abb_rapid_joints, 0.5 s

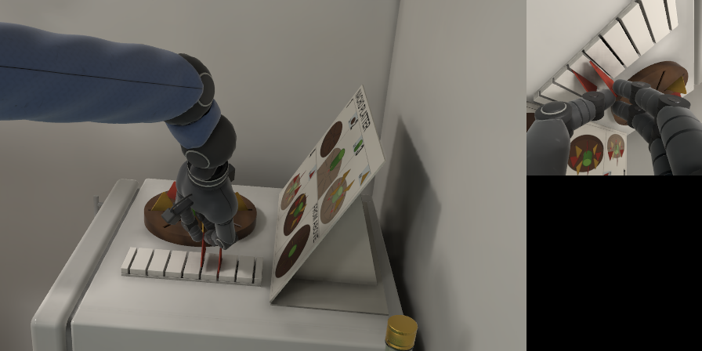R joints 113 45 -118 111 -42 26 26, 723 -89 78, -6 55 -83, -73 54 41, 0, tips 0 -10 176, 15 7 178, -15 8 178. Torso joints 586. Camera 839 -1066 607, -3 92 -39, 100 6 6
MoveAbsJ [112.9,45.0,-117.8,111.3,-42.1,26.2,26.1], vmax, fine, tool0;
g_MoveTo 0.0;
Set_thumb [0.0,-9.9,176.0];
Set_index [15.2,7.4,177.7];
Set_middle [-15.2,7.9,177.8];
Set_torso [586.5];

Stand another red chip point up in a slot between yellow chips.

MoveAbsJ [114.7,32.3,-118.8,100.6,-45.0,42.0,9.5], vmax, fine, tool0;
Set_thumb [0.0,-9.4,175.3];
Set_index [15.2,6.6,177.3];
Set_middle [-15.2,8.7,177.8];
